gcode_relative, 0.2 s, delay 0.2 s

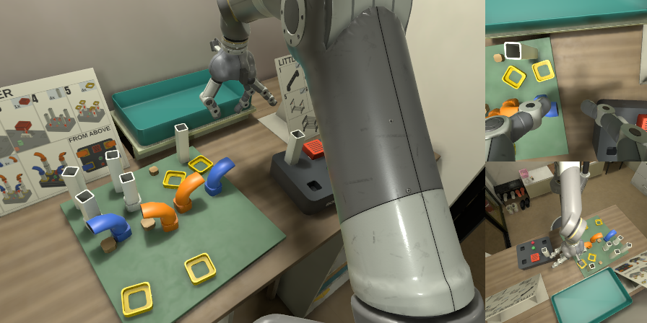R 676 307 225, 7 5 -100, 62 -79 0, 42, tips 0 -34 176, 30 125 157, 0 32 178, -30 125 157. Camera -29 191 706, 73 6 -69, 16 -98 8

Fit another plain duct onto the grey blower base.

G91 G1 X-2.4 Y41.0 Z-9.8 A0.4 B-0.9 C-0.1 S42.4
